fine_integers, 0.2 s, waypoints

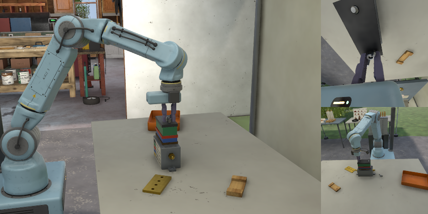R 548 -149 967, 0 1 -100, 100 0 0, 16. Camera 284 -1227 1292, 20 95 -25, 98 -21 -2
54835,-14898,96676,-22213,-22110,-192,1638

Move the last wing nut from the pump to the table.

54788,-14897,97076,-22211,-22104,-184,843
